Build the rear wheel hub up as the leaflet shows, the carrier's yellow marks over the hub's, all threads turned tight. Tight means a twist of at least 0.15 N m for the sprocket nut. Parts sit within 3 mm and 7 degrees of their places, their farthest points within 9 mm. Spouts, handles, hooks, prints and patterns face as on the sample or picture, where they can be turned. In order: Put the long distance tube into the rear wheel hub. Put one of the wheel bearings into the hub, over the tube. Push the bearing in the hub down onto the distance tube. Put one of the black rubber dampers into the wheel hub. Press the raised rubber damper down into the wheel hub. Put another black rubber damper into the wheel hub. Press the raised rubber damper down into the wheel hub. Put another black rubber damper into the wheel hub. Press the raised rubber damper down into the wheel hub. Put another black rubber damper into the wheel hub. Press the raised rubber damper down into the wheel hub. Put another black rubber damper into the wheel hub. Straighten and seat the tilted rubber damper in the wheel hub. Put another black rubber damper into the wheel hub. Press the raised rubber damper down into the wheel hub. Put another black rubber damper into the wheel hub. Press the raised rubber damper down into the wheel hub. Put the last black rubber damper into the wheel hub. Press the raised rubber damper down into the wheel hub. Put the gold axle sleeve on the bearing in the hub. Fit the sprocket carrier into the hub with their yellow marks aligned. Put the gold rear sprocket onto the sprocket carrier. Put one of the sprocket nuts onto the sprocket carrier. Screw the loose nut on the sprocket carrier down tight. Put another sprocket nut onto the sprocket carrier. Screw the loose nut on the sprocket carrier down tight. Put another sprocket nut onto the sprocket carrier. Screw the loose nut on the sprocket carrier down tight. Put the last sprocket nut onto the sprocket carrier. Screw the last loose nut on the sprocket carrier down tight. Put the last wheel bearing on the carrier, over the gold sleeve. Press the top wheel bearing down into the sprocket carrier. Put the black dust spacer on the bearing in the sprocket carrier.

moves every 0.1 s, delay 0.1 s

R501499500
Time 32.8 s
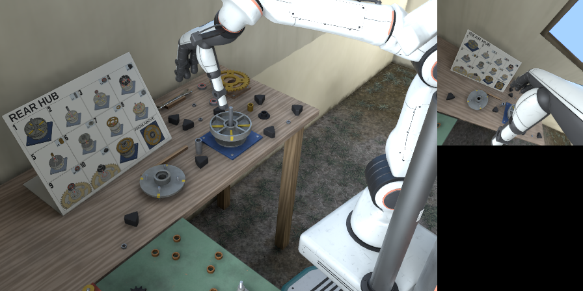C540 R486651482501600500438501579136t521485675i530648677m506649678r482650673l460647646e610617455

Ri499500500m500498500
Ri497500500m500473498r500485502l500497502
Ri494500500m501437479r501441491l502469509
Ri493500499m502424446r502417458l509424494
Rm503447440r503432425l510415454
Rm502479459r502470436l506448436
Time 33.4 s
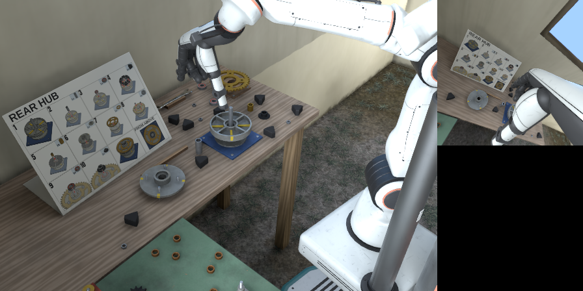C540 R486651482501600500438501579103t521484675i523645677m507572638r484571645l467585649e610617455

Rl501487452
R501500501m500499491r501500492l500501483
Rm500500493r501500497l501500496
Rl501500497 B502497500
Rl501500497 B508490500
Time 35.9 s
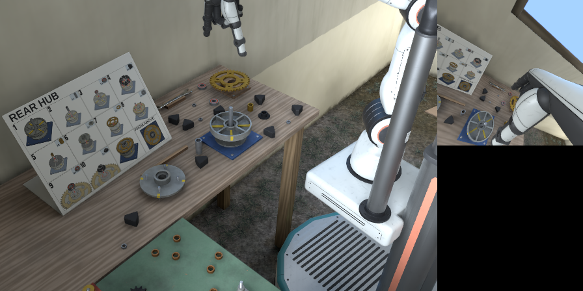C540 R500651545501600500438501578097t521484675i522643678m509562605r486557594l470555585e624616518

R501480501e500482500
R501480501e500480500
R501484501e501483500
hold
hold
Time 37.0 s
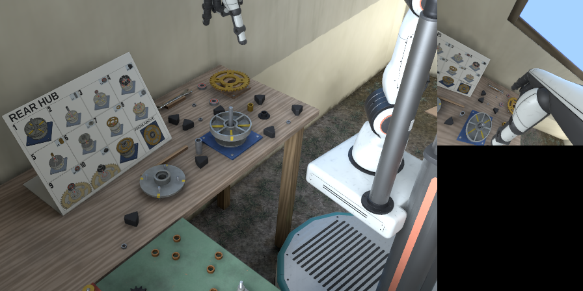C540 R500643545501600500438501578096t521485675i521642678m509562605r486557594l470555585e624608518

R497516497499497501500t500514501i500489500
R496522497499497502500i500490500
R495525496499496502500i500489500
R495528495499496502500t500503498i500490499
R494529496499496502500t500508500i500490500
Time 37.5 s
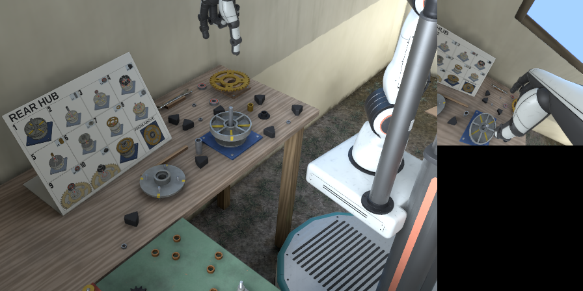C540 R497654543499600499433500574071t522501677i522623678m509562605r486557594l470555585e626608518

R495528496499496502500t500511500i500488494
R495528495499496503500t500511500i500488489
R495528495499496503500t499510500i501488482
R495529496499496502500t500509498i502489484
R494529496498496502500t500509493i502490491
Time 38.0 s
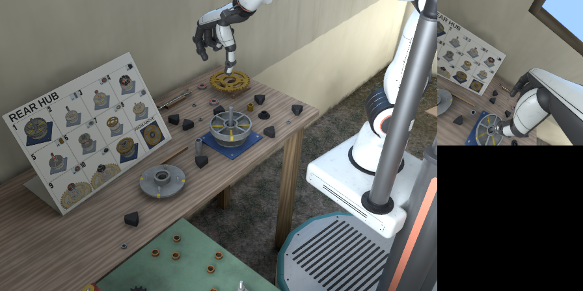C540 R494670540496600497427499569045t521516677i522603662m509562605r486557594l470555585e628608518

R494529495498496502500t501511484i501496497
R495528495499496503500t501511480i500496500
R495527496499496503500t501511486i500497500
R498516498t501510493
R500505500t500503502i501494498m500500499r499501499l500501499
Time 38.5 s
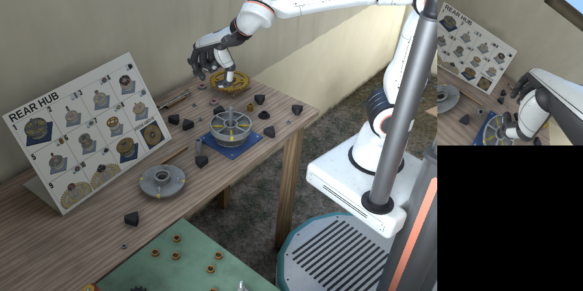C540 R490685537494600494422499563023t523534656i524595657m509562605r486557594l470555585e626608518

Rt500496500i500499500m500500501r500501500l500501500
Rt500498499m500500501
Rr500500501
Rt501504499
Rt501505500l500499500
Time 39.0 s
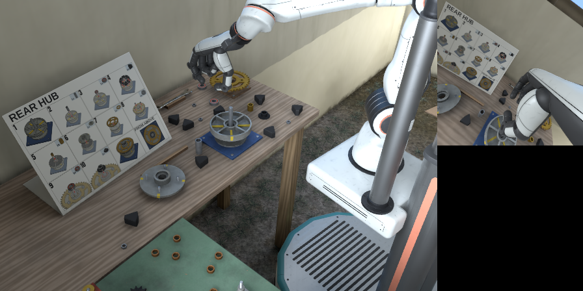C540 R490686537493600494423498563021t523535655i524593657m509562606r486557594l470556585e626608518

R502498500t501504500
hold
hold
hold
R499508500499499500500
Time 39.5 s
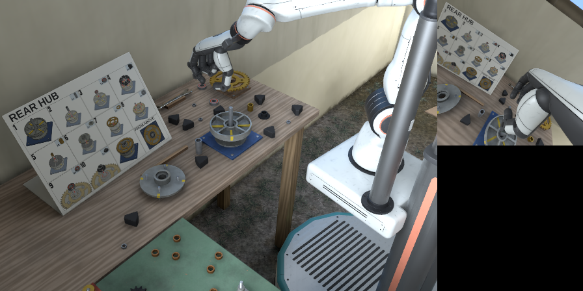C540 R490685537493600494423498563017t524540655i524593657m509562606r486557594l469555585e627608518

R497519498499497501500
R494530497499496501500
R493535495498495502500
R492541495498494503500
R492544495498494503500
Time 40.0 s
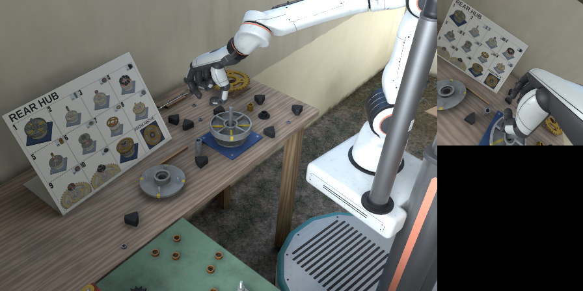C540 R486702535492599491417498556017t524540655i524593657m509562606r486557594l469555585e621608518

R491541495498494503500
R492537495498495502500
R494532496498496502500
R495527497498496502500
R496520498499497502500
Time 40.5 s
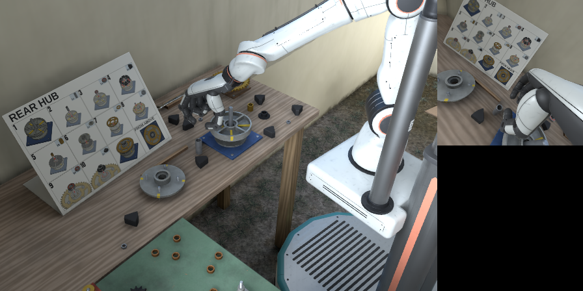C540 R482722532491599487412498548017t524540655i524593657m509562606r486557594l469555585e609609520

R498514498499498502500
R500507499
hold
hold
R500499500
R500500499
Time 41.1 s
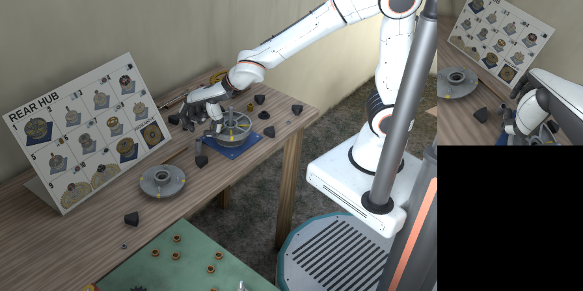C540 R481726532489598486412497547017t524540655i524593657m509562606r486557594l469555585e607609520

R499505497
R499511496
R499515496
R499515497
R500512499
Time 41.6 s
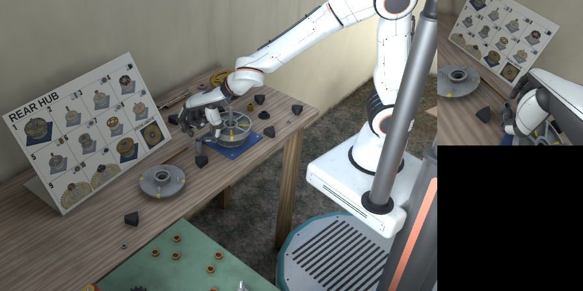C540 R480731530490598486412497547017t524540655i524593657m509562606r486557594l469555585e602610520

R501509500
hold
hold
hold
Rt500501500i500497500
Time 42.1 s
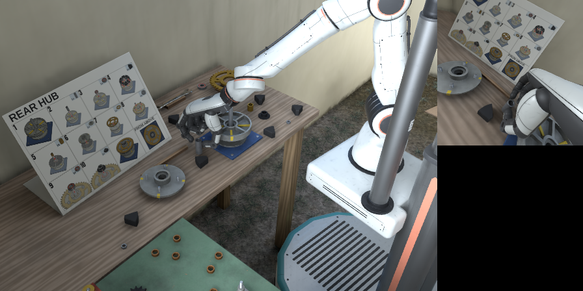C540 R480735530489598486412497547017t524540655i524593657m509562606r486557594l469555585e601610520

Rt500503500i501495500
Rt500503500i501495500
Rt500504500i501494500
Ri500495500
Rt500503500i500494500
Rt500503500i500494500
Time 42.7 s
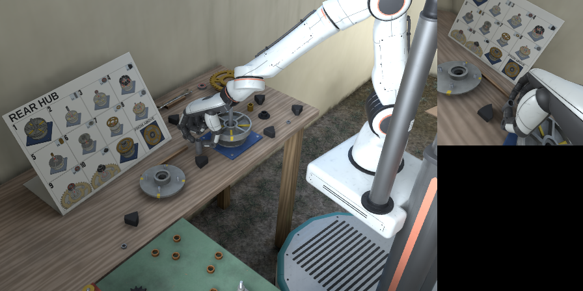C540 R480735530489598486412497547008t524544655i525586657m509562606r486557594l469555585e601610520

Rt500499499i500499499
Rt500502498i500497497m500500499r500500499l501501499
R501500500t501505497i501495496m500500495r500500496l501501496
Rt501507497i501493497
Ri501494498m500500495r500500496l501501496
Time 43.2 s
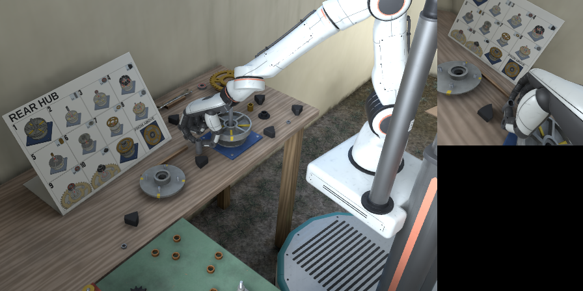C540 R480735530489598486412497547006t524545654i526583656m509562602r486557591l470556582e601610520

Rt501508498i501493498m500500495r500500496l501501496
Rr500500496
Rm500500496r500501496l500501497
R501497500m500500496r500501496l500501497
R501487501500499500500
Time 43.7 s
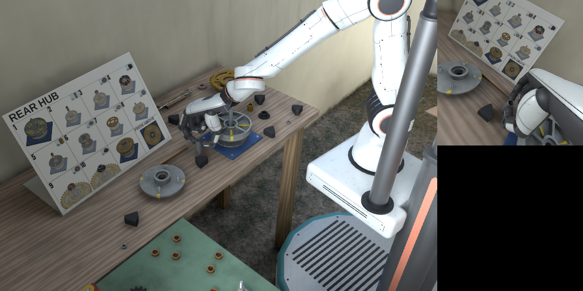C540 R480735530489598486412497547005t525546654i525583657m509562595r486558585l470558577e601610520

R502477502501497500500m500500496r499501496l500501497
R507471503500495500500
R512471503500494500500m500501497r499501497l500501498
R513471503500494500500m500502498r500502498
R518471505500493500500
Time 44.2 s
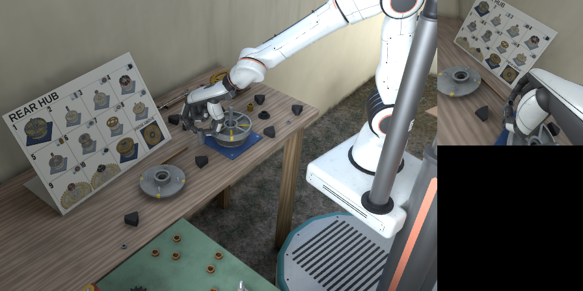C540 R483722531490598486408497540006t525546654i525583657m509562590r486559580l469559573e613608519

R525472509500492500500
R530471511499491499500
R530469516499490499500
R529469521500489499500
R526472523500490499500
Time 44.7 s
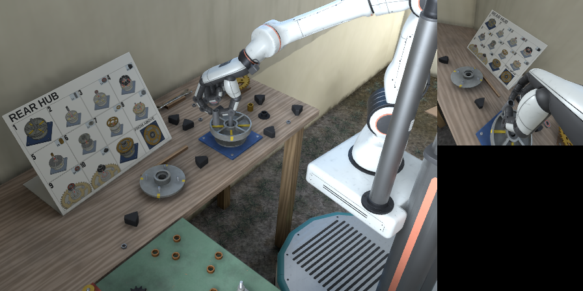C540 R497706537492598484403496525006t524546654i525583657m509564589r486560580l469559573e630609515

R521479522499492499500
R515491518499494499500
R510500513500496498500
R506503507
hold
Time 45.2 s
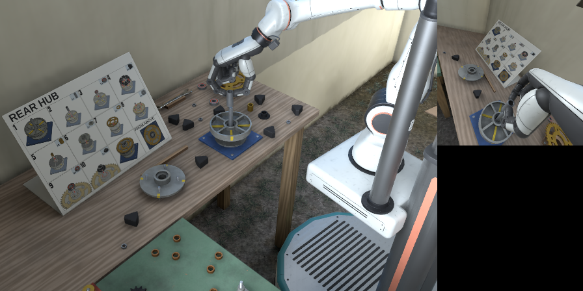C540 R505699545495598482401497513006t524546654i525583657m509564589r486560580l469559573e631609513

hold
hold
R501501501
R500503500
R500504500
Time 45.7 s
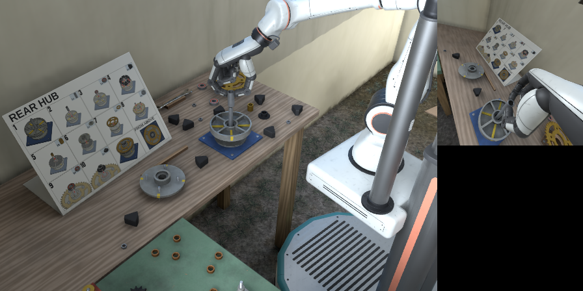C540 R505700546495598483401498513006t524546654i525583657m509564589r486560580l469559573e631609513

R501505500
R501505500
R501505500499500501500
R501504500
hold
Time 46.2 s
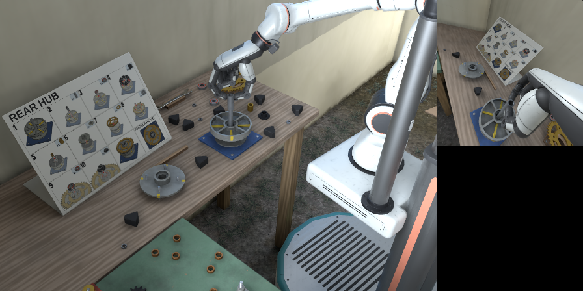C540 R505703545495598482401497513006t524546654i525583657m509564589r486560580l469559573e630609513

hold
R501499501
hold
R501503500
R501511500
R501521500
R501528501500500500500
